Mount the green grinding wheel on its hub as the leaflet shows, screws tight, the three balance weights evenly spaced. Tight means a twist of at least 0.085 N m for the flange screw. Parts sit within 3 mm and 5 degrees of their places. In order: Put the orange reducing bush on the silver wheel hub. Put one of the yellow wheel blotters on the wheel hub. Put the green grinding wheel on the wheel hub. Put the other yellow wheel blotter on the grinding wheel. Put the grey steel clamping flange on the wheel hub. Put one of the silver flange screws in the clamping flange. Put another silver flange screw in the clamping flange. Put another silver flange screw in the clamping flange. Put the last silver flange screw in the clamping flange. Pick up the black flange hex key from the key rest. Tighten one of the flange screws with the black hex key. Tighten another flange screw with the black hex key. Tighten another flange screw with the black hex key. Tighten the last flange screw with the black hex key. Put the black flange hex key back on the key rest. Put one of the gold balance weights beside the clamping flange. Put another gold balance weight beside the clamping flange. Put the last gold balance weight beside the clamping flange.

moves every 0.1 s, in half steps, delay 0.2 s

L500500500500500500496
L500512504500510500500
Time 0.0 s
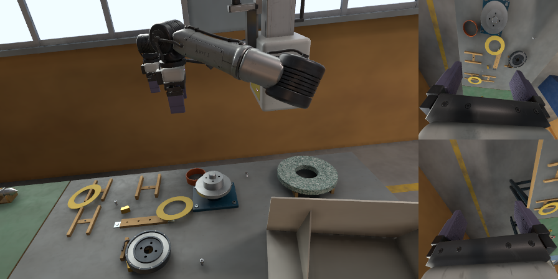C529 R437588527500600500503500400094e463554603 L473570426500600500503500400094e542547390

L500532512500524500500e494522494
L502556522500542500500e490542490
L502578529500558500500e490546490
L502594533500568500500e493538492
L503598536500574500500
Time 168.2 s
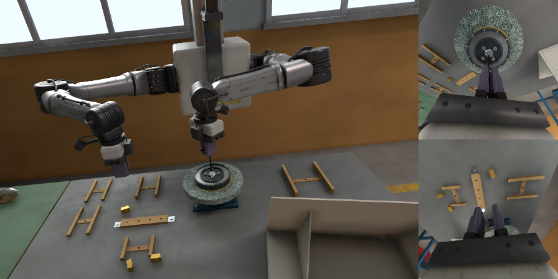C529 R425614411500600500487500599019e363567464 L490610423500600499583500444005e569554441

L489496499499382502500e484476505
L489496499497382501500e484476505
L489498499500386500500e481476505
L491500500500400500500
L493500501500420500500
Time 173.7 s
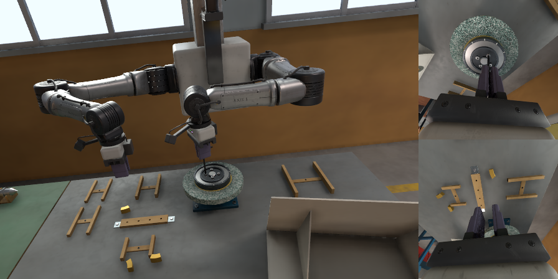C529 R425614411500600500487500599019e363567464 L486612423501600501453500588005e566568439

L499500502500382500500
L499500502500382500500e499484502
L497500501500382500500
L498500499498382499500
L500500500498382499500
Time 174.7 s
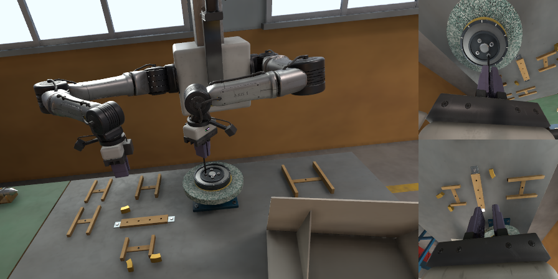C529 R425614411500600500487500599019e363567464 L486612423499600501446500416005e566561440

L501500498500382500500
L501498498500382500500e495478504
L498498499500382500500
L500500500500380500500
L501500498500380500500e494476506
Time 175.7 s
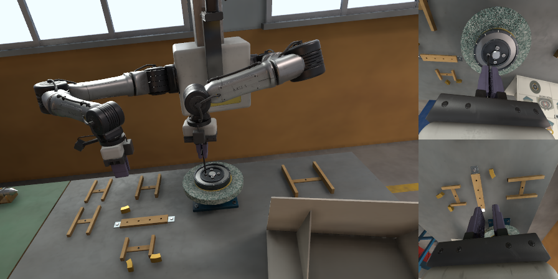C529 R425614411500600500487500599019e363567464 L486612423500600499599500514005e564549442

L502500501500388500500e491474509
L502500501499428502500
L500498500500470500500
L500500500
hold
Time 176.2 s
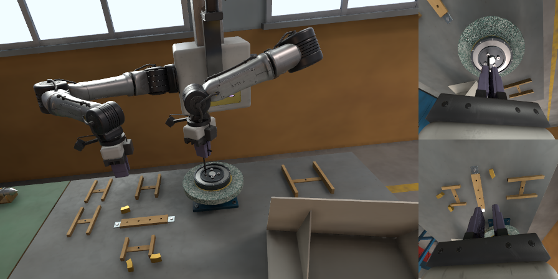C529 R425614411500600500487500599019e363567464 L486612423501600499554500584005e562544444

hold
L500502500
L500504500
L500508500
L500510500
L500508500
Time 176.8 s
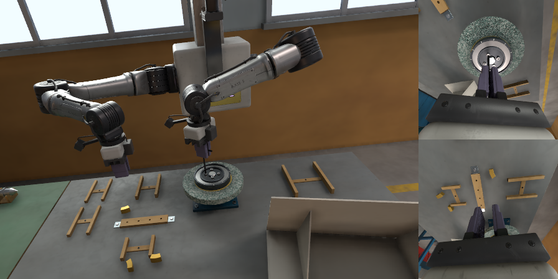C529 R425614411500600500487500599019e363567464 L486612423502600500553499585005e561544444

L500506500
L500502500500504500500
L500502500500518500500
L500502500500556500500
L500502500500596500500e508520493
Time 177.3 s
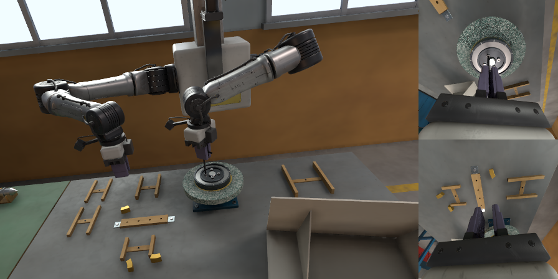C529 R425614411500600500487500599019e363567464 L486613423502600500554499584005e561545444

L498502499500616500500
L498502499500620500500
L498502499502620501500e510526494
L500502500502622501500
L499502502500622500500
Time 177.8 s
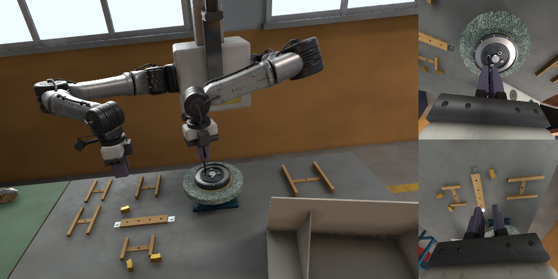C529 R425614411500600500487500599019e363567464 L486613423501600498598499519005e563550442

L499502502500620500500e506522494
L499502502500620500500
L499502502502620501500
L499502502500620500500e502520496
L499502502500620500500
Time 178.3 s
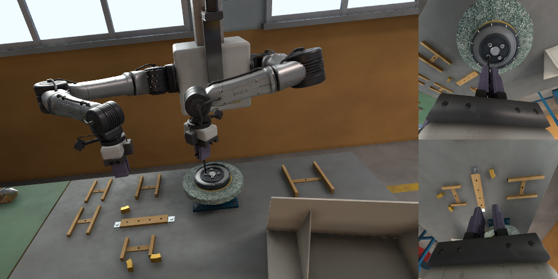C529 R425614411500600500487500599019e363567464 L486614423499600499552499415005e566558440

L501502503500620500500
L502502501502620501500e502518496
L502502501500620500500
L502502501500618500500
L502502501500618500500e496510498
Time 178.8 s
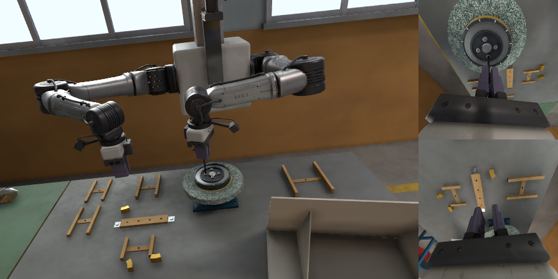C529 R425614411500600500487500599019e363567464 L486614423499600500458500409005e566561440

L502502501501620498500
L502502501500620500500
L502502501500620500500
L500502500500620500500e496510498
L501502498501620498500
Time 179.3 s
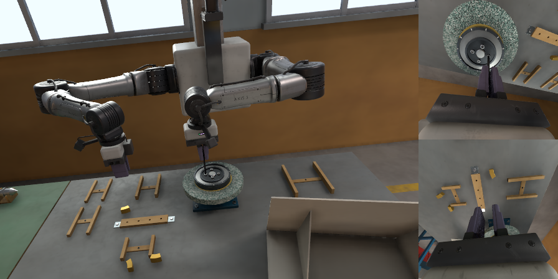C529 R425614411500600500487500599019e363567464 L486614424500600501400500496005e566565439

L501502498500618500500
L501502498500610500500e498508499
L500502500500570500500
L500502500500526500500
hold
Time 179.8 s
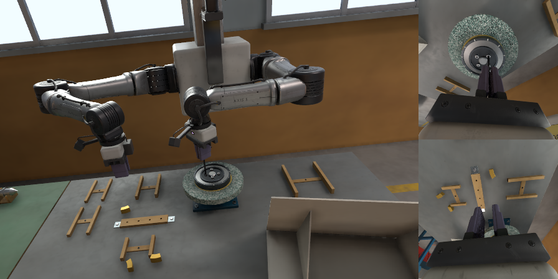C529 R425614411500600500487500599019e363567464 L486614423502600501449500586005e566568439

hold
L500494500500490500500
L500486500500474500500
L500486500500438500500
L500494500500404500500e504488502
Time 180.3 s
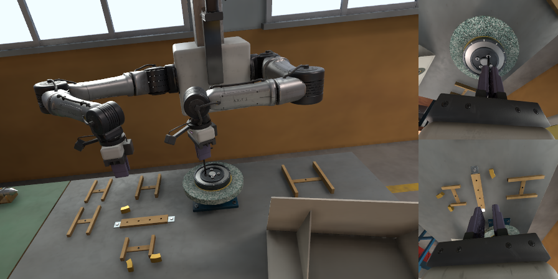C529 R425614411500600500487500599019e363567464 L486614423502600500457500590005e566568439

L500498500500386500500
L499500502500382500500e499484502
L499500502500380500500
L498500499500382500500
L498500499500382500500e501484503
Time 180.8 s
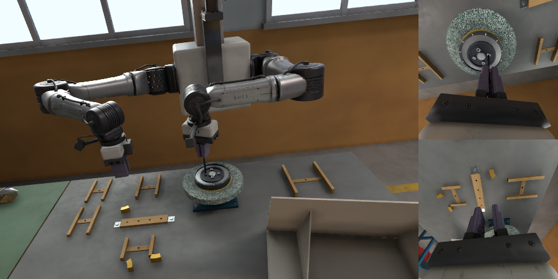C529 R425614411500600500487500599019e363567464 L486612424501600502404500529005e566565439

L498500499498382499500
L500498500498382499500
L498500499500382500500e501484503
L498500499500382500500
L498500499500382500500
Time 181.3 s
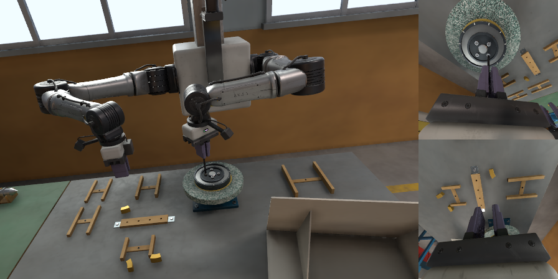C529 R425614411500600500487500599019e363567464 L486612424499600501430500429005e566561440

L500500500500382500500e500480504
L501500498500380500500
L501498498498382499500
L501500498500382500500e494476506
L500498500499382502500
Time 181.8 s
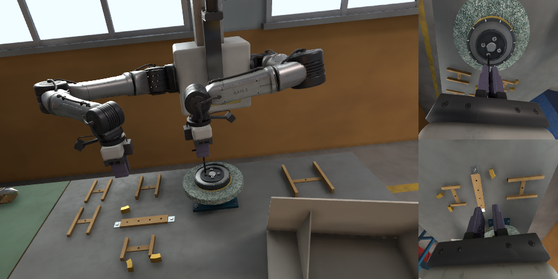C529 R425614411500600500487500599019e363567464 L486612423499600500531500405005e565556441

L501500498500380500500
L500500500500382500500e492474507
L503500499500382500500
L502498501498382499500
L502500501500382500500e488470509
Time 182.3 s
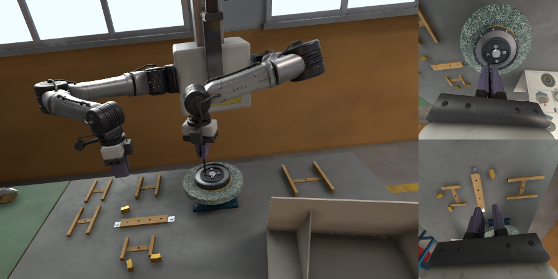C529 R425614411500600500487500599019e363567464 L486612423500600499599500483005e564550442

L500500500500382500500
L501500498500390500500
L500500500500428500500
L502498501498470499500
hold
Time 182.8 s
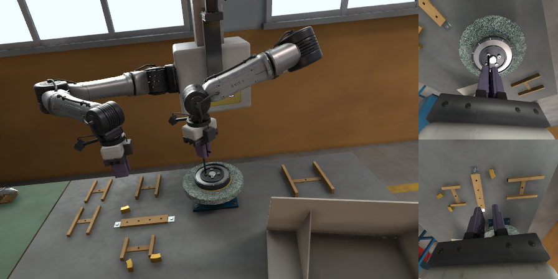C529 R425614411500600500487500599019e363567464 L486612423502600500557499582005e561542445

L500500500500498500500
hold
hold
hold
L500502500
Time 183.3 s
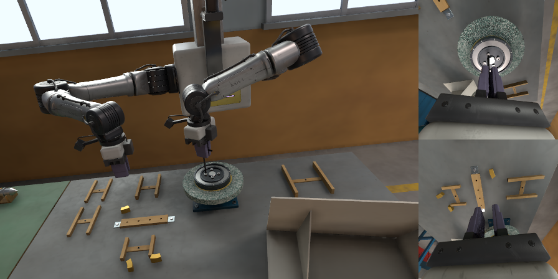C529 R425614411500600500487500599019e363567464 L486612423502600499551500586005e561542445

L500506500
L500508500
L499508502
L499508502
L500506500
L500502500500506500500
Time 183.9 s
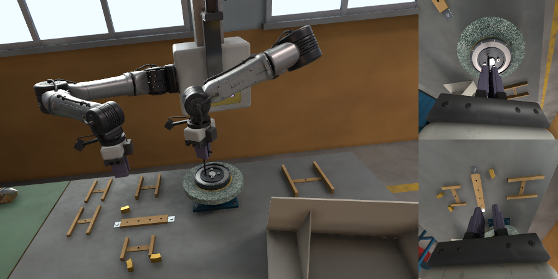C529 R425614411500600500487500599019e363567464 L486614423502600499551500586005e561543444

L500502500500518500500
L500502500500556500500e505510496
L500502500500596500500
L498502499502616501500e509526491
L498502499502620501500
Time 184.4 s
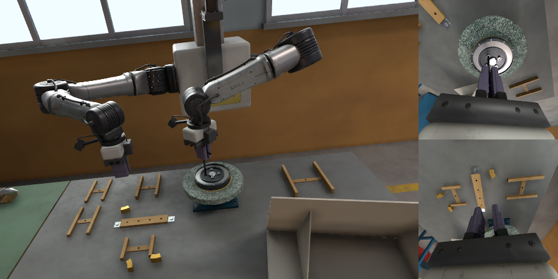C529 R425614411500600500487500599019e363567464 L486614423502600499574500568005e561544444

L498502499502620501500
L499502502500618500500e507526492
L499502502500618500500
L499502502500620500500e507522495
L499502502503620499500
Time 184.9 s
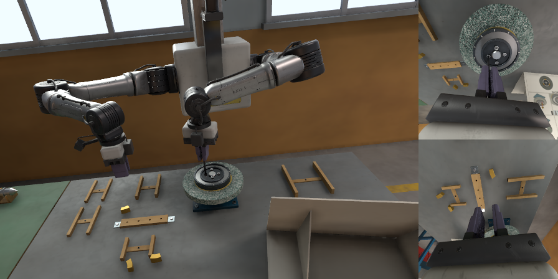C529 R425614411500600500487500599019e363567464 L486614423500600498594499466005e564551442

L499502502501620498500
L499502502502620501500e505520496
L499502502502620501500
L501502503502620501500
L501502503500620500500e506520497
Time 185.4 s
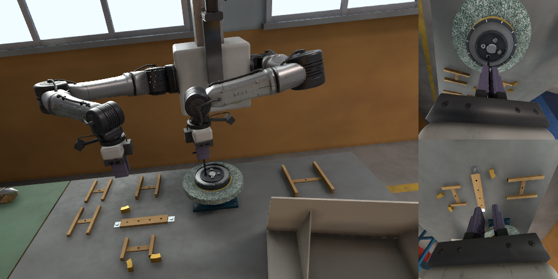C529 R425614411500600500487500599019e363567464 L486614423499600500501500400005e565558440

L501502503500620500500
L502502501500620500500e499514497
L502502501502620501500
L502502501502618501500
L502502501500618500500e501512498
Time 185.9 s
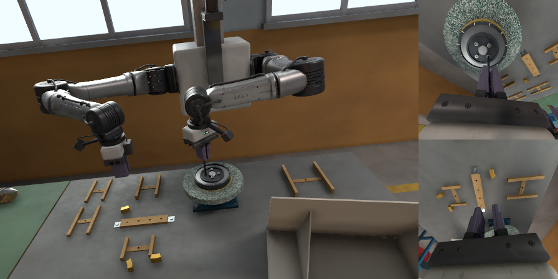C529 R425614411500600500487500599019e363567464 L486614424499600501417500444005e566562440

L500502500500620500500
L500502500501620498500
L500502500501620498500e496514498
L501502498502620501500
L501502498502612501500e498506499
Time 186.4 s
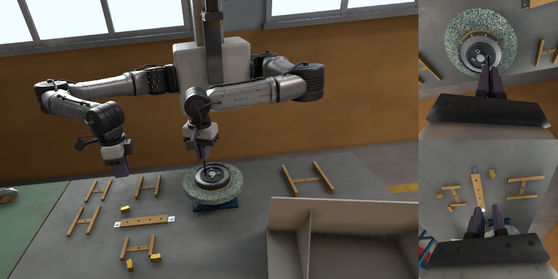C529 R425614411500600500487500599019e363567464 L486614424501600501412501548005e566566439

L500502500500570500500
L500502500500526500500
hold
hold
L500494500500488500500
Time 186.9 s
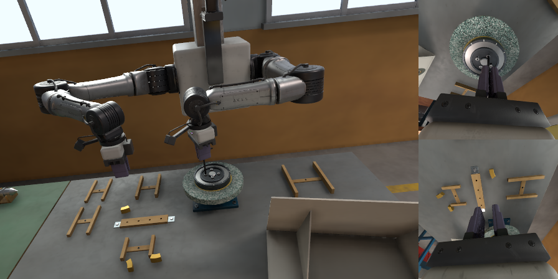C529 R425614411500600500487500599019e363567464 L486614423502600501459500591005e566567439

L500486500500472500500
L500486500500436500500
L500494500500402500500e504488502
L499498502500386500500
L499498502500384500500
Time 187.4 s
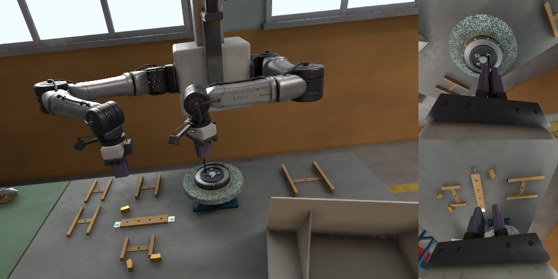C529 R425614411500600500487500599019e363567464 L486612423501600502424500565005e566565439

L499500502498382499500e501484503
L498500499498382499500
L498500499500382500500e501482503
L498500499500382500500
L500500500500382500500
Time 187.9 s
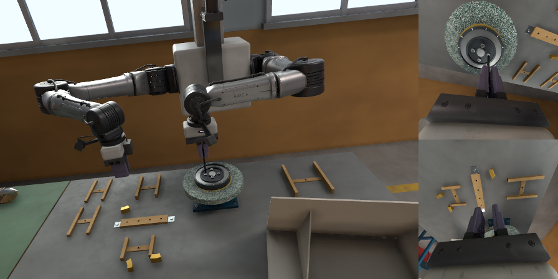C529 R425614411500600500487500599019e363567464 L486612424500600501403500475005e566562439

L500500500500382500500e498482504
L498500499500380500500
L498500499498380499500
L498500499498382499500e497476505
L501498498499382502500
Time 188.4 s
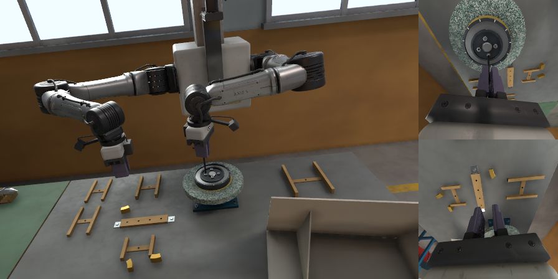C529 R425614411500600500487500599019e363567464 L486612423499600500488500401005e566557440

L501500498499382502500e499474506
L501500498500382500500
L500500500500382500500
L500500500500382500500e492474507
L503500499500382500500
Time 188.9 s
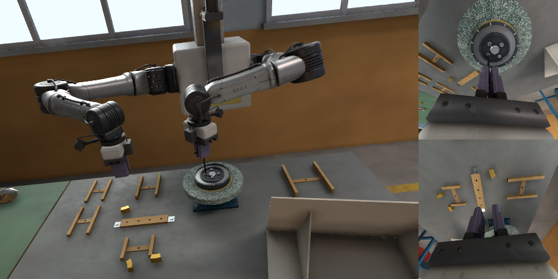C529 R425614411500600500487500599019e363567464 L486612423499600499576499435005e565552441

L503498499500380500500e490468510
L500500500500380500500
L500500500500382500500
L502500501499382502500e490470510
L502498501497390501500
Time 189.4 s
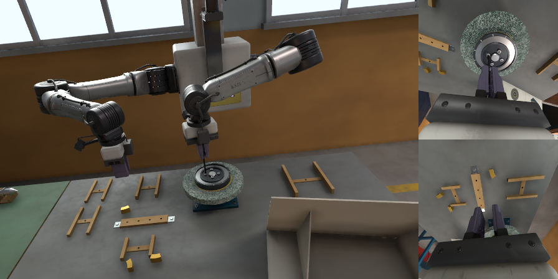C529 R425614411500600500487500599019e363567464 L486612423501600499593499537005e562545444

L502498501500428500500
L500500500500470500500
hold
L500500500500498500500
hold
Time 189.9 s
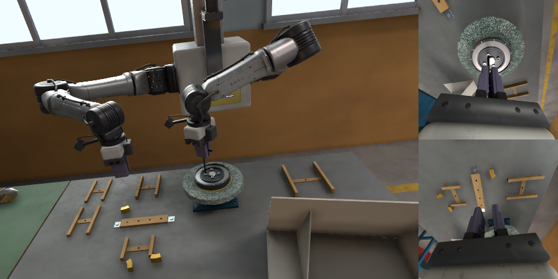C529 R425614411500600500487500599019e363567464 L486612423501600499551500586005e560540445

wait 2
L501502498
L501504498
L501506498
L500508500
L500508500
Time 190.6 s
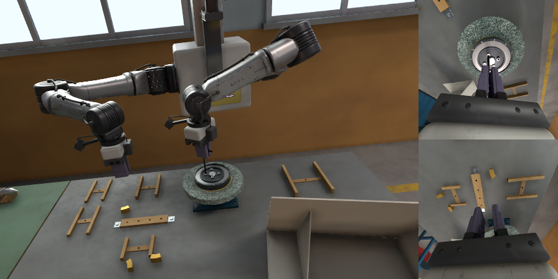C529 R425614411500600500487500599019e363567464 L486612423501600499551500586005e560540445

L500506500
L500504500500506500500
L500502500498518499500
L500502500500558500500e505512496
L498502499500596500500
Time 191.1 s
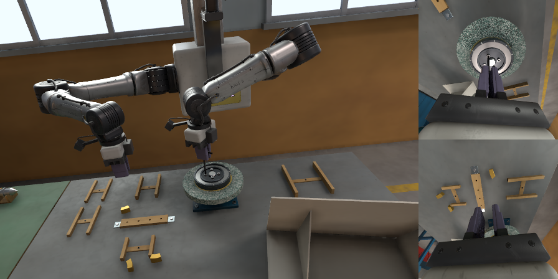C529 R425614411500600500487500599019e363567464 L486614423501600500552500585005e560541445

L498502499500614500500
L498502499500620500500e510528490
L498502499500620500500
L498502499500620500500
L500502500500620500500e508526493
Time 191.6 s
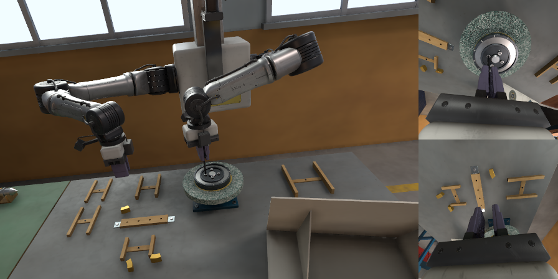C529 R425614411500600500487500599019e363567464 L486614423501600498598500520005e562547443

L500502500500620500500
L499502502500620500500
L499502502501618498500e503522495
L499502502501620498500
L499502502500620500500e505520496
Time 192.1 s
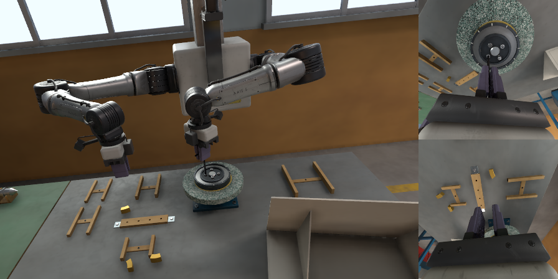C529 R425614411500600500487500599019e363567464 L486614423499600499563500422005e565554441

L502502501500618500500
L502502501500618500500
L502502501500620500500e502518496
L502502501500620500500
L502502501500620500500
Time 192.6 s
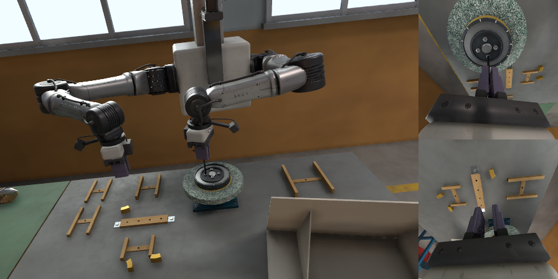C529 R425614411500600500487500599019e363567464 L486614423499600500450500413005e566560440

L502502501501620498500e501514498
L503502499501618498500
L503502499500618500500
L501502498500620500500e496510498
L501502498500620500500
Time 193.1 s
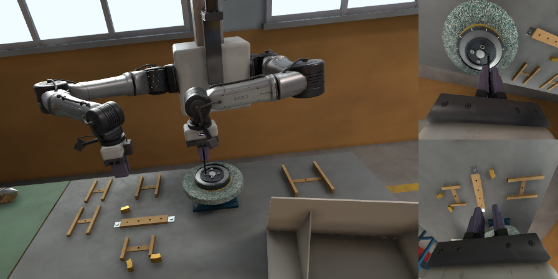C529 R425614411500600500487500599019e363567464 L486614424500600501400500505005e566565439

L501502498500620500500
L501502498500612500500e503512499
L500502500500570500500
L500502500500526500500
hold
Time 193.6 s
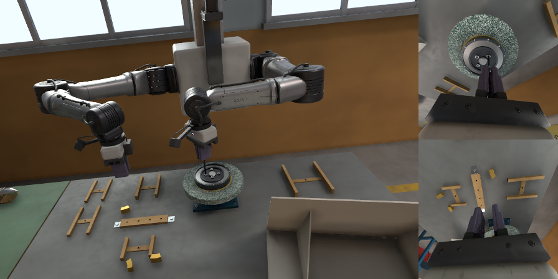C529 R425614411500600500487500599019e363567464 L486614423501600501448500585005e566567439

hold
L500492500500490500500
L500486500500474500500
L500486500500436500500e499484502
L500494500500402500500e499484502
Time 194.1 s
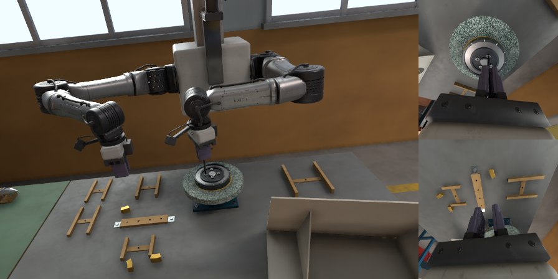C529 R425614411500600500487500599019e363567464 L486614423501600501456500590005e566567439

L499498502500384500500
L499500502500382500500e499486502
L499500502500382500500
L498500499498382499500
L498500499498382499500e501484503
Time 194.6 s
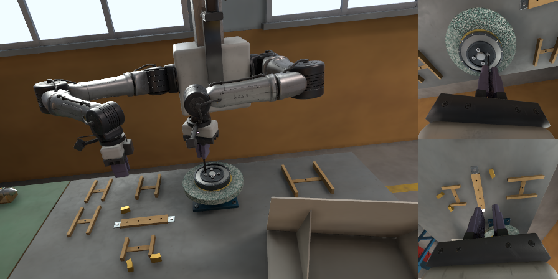C529 R425614411500600500487500599019e363567464 L486612424500600502404500527005e566563439

L498500499500382500500
L500500500500382500500e498480504
L498500499500382500500
L498500499500382500500e495478504
L498500499499382502500
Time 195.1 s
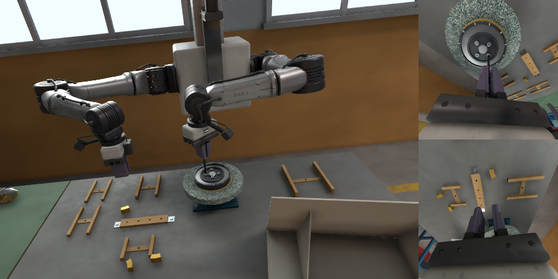C529 R425614411500600500487500599019e363567464 L486612423499600501439500421005e566558440

L501498498500382500500
L501498498500382500500e493476505
L501500498500380500500
L500500500500380500500e492472507
L500500500500382500500
